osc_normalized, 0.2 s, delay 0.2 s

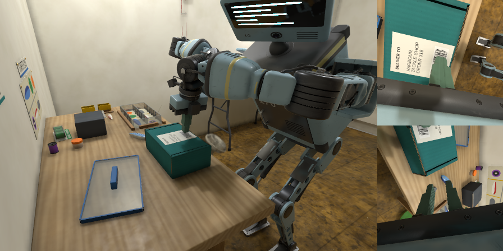R 514 -115 146, 70 0 -72, 72 1 70, 22. L 563 -2 97, 1 -21 -98, -100 0 -1, 0. Base. Camera 883 580 390, -46 -80 -39, -87 50 -1

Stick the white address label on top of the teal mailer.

[-0.002, -0.137, 0.101, 0.000, 0.000, 0.000, -0.10, -0.006, 0.239, 0.116, 0.000, 0.000, 0.000, 1.00, 0.000, 0.000, 0.000]
